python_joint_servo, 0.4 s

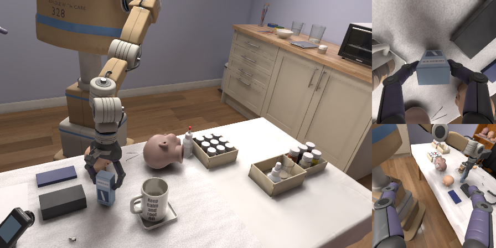R joints 73 38 -48 84 -84 40 123, 382 -111 403, -26 87 -41, 95 31 7, 126, tips 0 -74 146, 0 74 147. L joints 55 4 13 29 29 -75 50, 550 376 85, 11 -1 -99, -1 -100 1, 42, tips 0 29 146, 0 -30 146. Torso joints 567. Camera 1093 707 676, -84 -17 -51, -26 96 11
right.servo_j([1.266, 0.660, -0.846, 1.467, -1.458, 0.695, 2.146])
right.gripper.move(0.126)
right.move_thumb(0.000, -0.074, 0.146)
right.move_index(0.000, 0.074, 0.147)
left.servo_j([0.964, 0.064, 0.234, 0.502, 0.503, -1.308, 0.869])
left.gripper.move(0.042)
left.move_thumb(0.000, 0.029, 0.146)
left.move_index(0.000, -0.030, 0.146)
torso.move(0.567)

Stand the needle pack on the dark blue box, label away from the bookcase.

left.servo_j([0.916, 0.066, 0.157, 0.705, 0.544, -1.496, 0.668])
left.gripper.move(0.028)
left.move_thumb(0.000, 0.020, 0.144)
left.move_index(0.000, -0.016, 0.144)
